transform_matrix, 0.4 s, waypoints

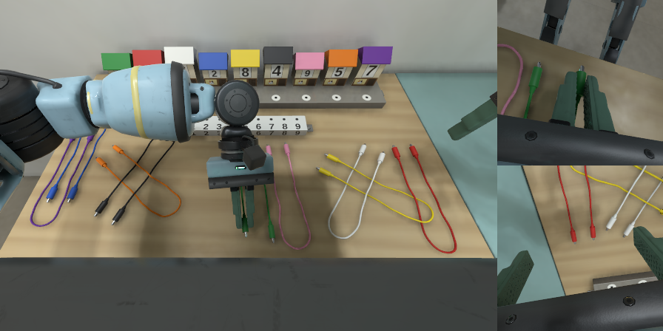R 428 -391 185, 8 1 -100, -7 100 1, 110. L 318 8 53, -74 -7 -67, -10 99 1, 10. Base. Head 0 60. Camera 213 0 444, 50 0 -87, 0 -100 0
right matrix: -0.994 -0.074 0.076 0.428 -0.073 0.997 0.012 -0.391 -0.077 0.006 -0.997 0.185; gripper: 0.110
left matrix: -0.664 -0.101 -0.741 0.318 -0.073 0.995 -0.070 0.008 0.745 0.007 -0.668 0.053; gripper: 0.010
base: 0.000 0.000 0.000
head: 0.001 1.052

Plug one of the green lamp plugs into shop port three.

right matrix: -0.994 -0.074 0.076 0.428 -0.073 0.997 0.011 -0.391 -0.077 0.006 -0.997 0.185
left matrix: -0.831 -0.088 -0.549 0.378 -0.076 0.996 -0.044 0.068 0.550 0.005 -0.835 0.083; gripper: 0.000
head: -0.002 1.051
